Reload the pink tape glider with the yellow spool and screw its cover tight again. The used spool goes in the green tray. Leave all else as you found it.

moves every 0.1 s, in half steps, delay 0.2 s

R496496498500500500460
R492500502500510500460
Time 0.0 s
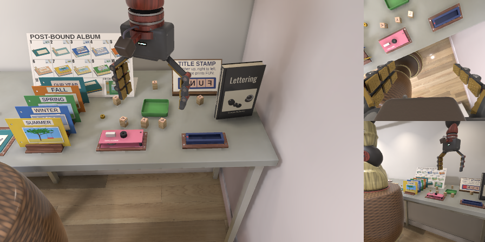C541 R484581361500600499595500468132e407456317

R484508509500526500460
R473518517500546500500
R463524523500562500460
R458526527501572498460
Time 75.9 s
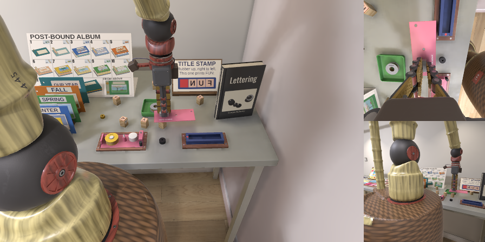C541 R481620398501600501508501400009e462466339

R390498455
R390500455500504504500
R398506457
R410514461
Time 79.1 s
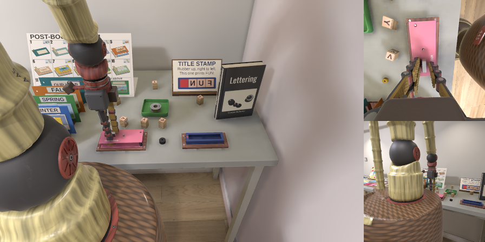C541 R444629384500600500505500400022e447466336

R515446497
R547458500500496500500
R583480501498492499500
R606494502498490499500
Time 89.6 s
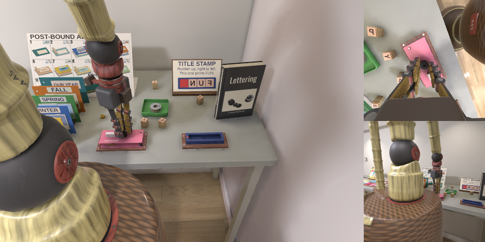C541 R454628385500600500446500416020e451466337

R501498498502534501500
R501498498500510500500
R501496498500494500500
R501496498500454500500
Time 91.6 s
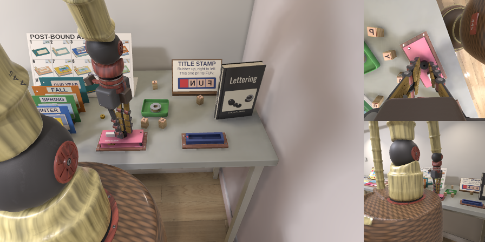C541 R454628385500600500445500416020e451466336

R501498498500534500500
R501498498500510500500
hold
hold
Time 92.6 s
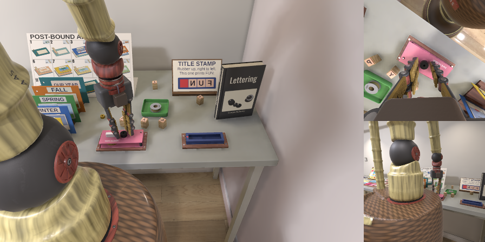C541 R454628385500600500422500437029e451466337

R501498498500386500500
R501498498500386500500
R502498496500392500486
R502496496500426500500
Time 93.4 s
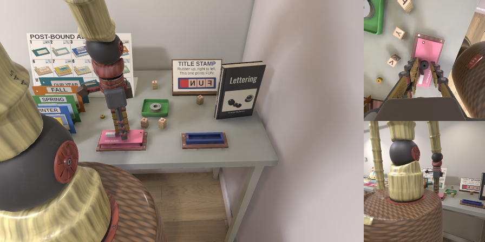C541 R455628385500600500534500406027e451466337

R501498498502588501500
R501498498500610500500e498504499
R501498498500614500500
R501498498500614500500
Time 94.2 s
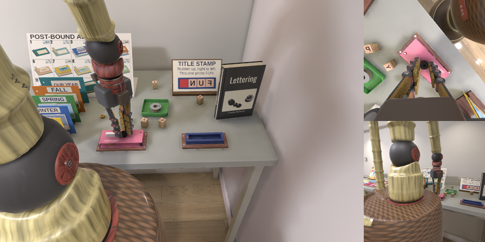C541 R454628385500600500425500433020e451466336

R501498498500494500500
R501496498500454500500
R499496497500412500500
R499496497500390500500
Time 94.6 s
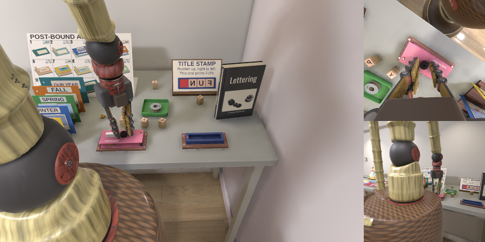C541 R455628385500600500423500436029e451466336

R502498496500386500500
R501498498500386500500
R501498498500392500486
R501496498500426500500
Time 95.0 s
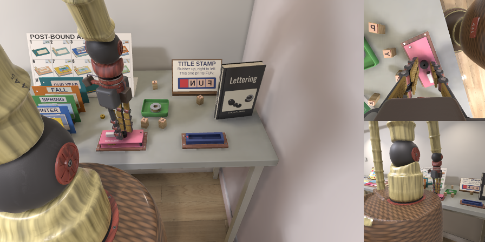C541 R454628385500600500480500402029e451466336

R502496496502466501500
R502496496502490501500
R502498496500506500500
R501498498500546500500
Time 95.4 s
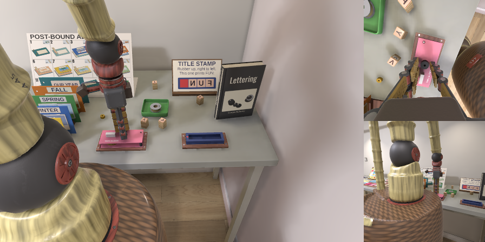C541 R454628385500600500534500406022e451466336

R501498498500588500500
R501498498500610500500
R501498498500614500500
R502498496500614500500
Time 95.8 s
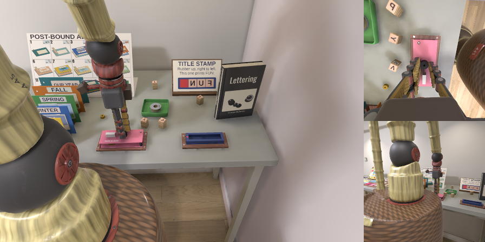C541 R454628385500600500493500400020e451466336

R502498496500608500510
R502498496502574501509
R502498496502534501500
R501498498500510500500
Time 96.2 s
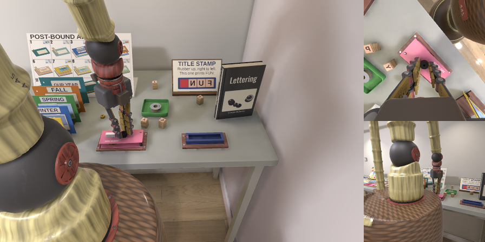C541 R454628385500600500431500428020e451466336

R501498498500494500500
R501496498500454500500
R502496496500412500500
R502496496500390500500
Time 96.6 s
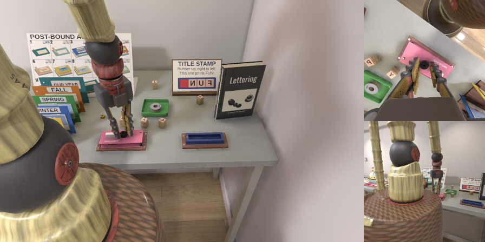C541 R454628385500600500424500436029e451466336

R501498498500386500500
R501498498501386498500
R501498498501392498485
R501496498500426500500
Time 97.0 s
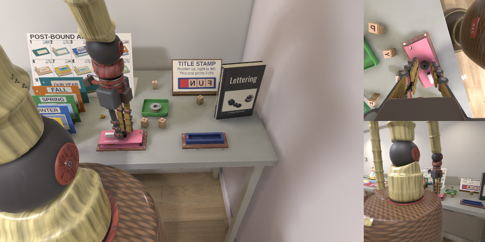C541 R454628385500600500490500401029e451466336

R501496498500466500500
R502496496500490500500
R502498496500506500500
R501498498500546500500
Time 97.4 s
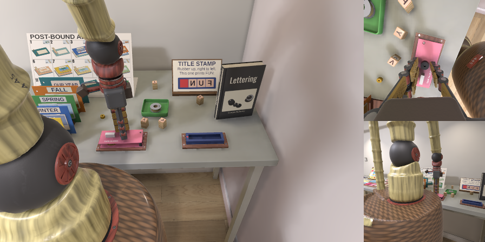C541 R454628385500600500534500406029e451466336

R501498498500588500500
R501496498502610501500
R501496498502614501500
R501496498501614503500
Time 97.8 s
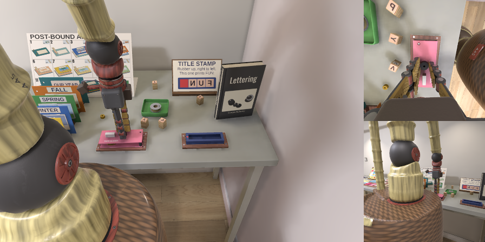C541 R454628385500600500493500400020e451466336

R501496498499608502509
R501496498500574500500
R501496498500534500500
R501496498502510501500
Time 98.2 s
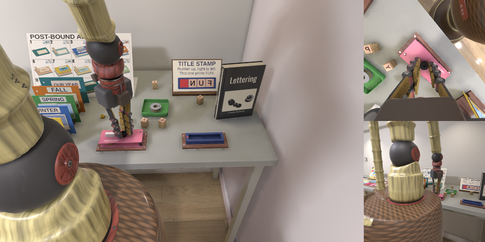C541 R455628385500600500425500433020e451466336

hold
R502498496
hold
hold
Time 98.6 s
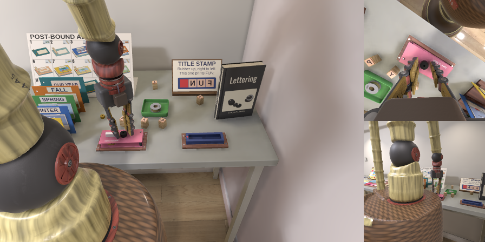C541 R454628385500600500420500440029e451466336

hold
R500498496500454500500
R500498496501408498500
R501496498501386498500
R501496498500386500500
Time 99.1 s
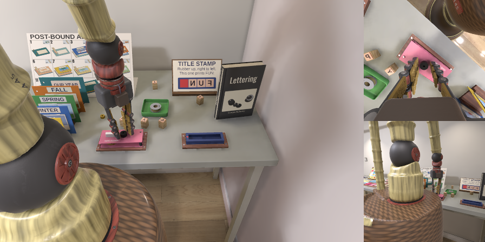C541 R454628385500600500443500418029e451466336

R501496498500386500500
R502498496500392500486
R501498498501426498500
R501498498500466500500
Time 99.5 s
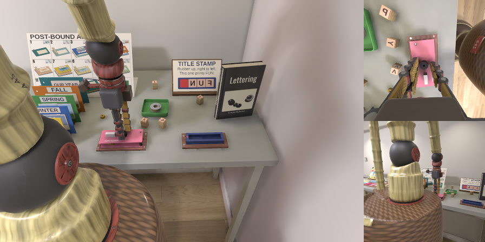C541 R454628385500600500519500402029e451466336

hold
R501496498500506500500
R502496496500546500500
R502496496500588500500
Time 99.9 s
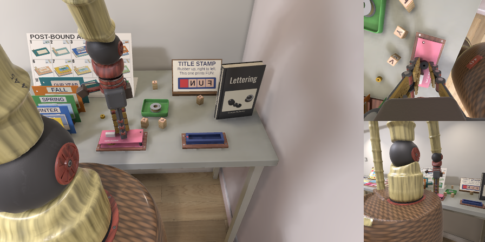C541 R454628385500600500534500406020e451466336

R501496498500610500500
R501496498500614500500
R501498498502614501500
R501498498502608501510
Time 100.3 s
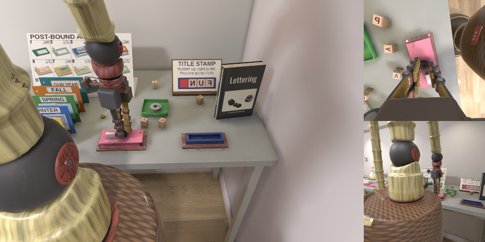C541 R454628385500600500474500404020e451466336

R502496496500574500509
R502496496500534500500
R501496498500510500500
R501496498500494500500
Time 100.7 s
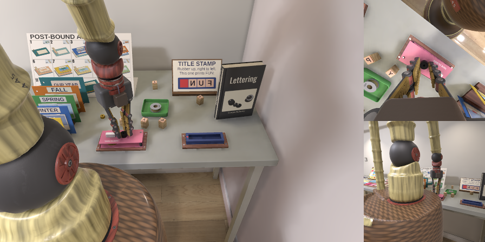C541 R454628385501600500421500439020e451466336

R501498498500454500500
R501498498500412500500
R502498496500390500500
R502496496500386500500
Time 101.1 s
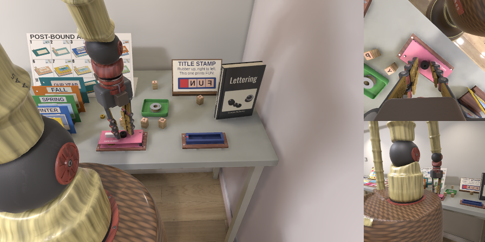C541 R454628385500600500443500418029e451466336

R502496496500386500500
R501496498500392500486
R501498498500426500500
R501498498500466500500
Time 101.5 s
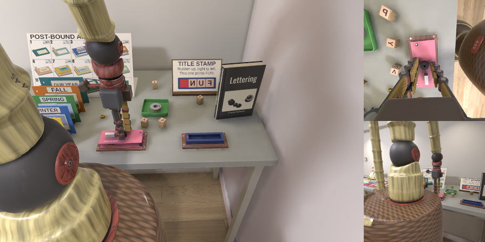C541 R454628385500600500510500401029e451466336

hold
R501496498500506500500
R501496498502544501500
R501496498502586501500
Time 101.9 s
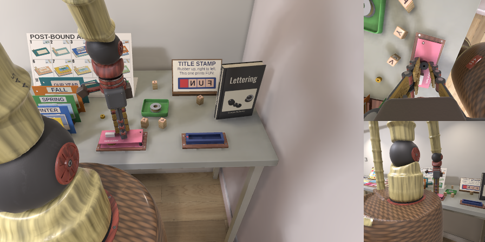C541 R454628385500600500533500406020e451466336

R501498498500610500500
R501498498500616500500
R501498498500616500500
R502498496502608501510
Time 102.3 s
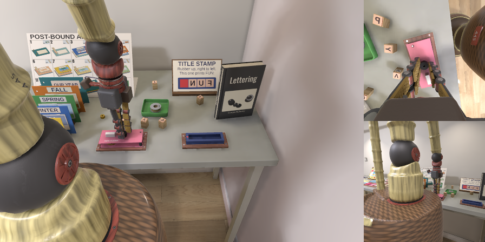C541 R454628385500600500464500407020e451466337

R502496496502572501500
R502496496500534500500
R501498498500510500500
R501498498500494500500
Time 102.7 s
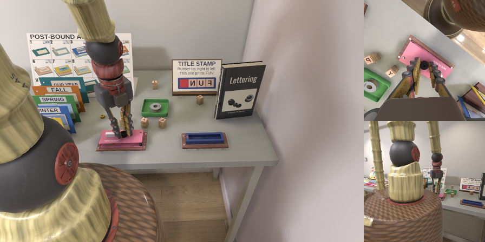C541 R455628385500600500421500439020e451466336

R499496497500454500500
R501496498500412500500
R501496498500390500500
R502498496500386500500
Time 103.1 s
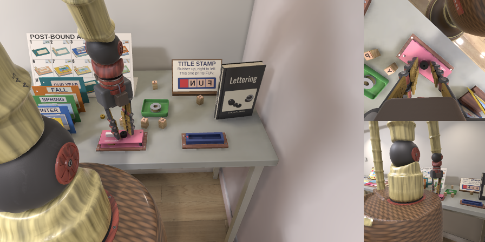C541 R454628385500600500443500418030e451466336

R502498496500386500500
R502498496500392500485
R501496498500426500500
R501496498502466501500
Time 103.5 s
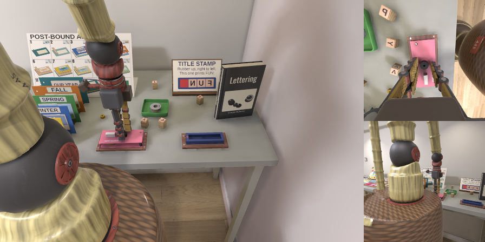C541 R454628385500600500510500401030e451466337

hold
R502498496500506500500
R501498498500546500500
R501498498500586500500
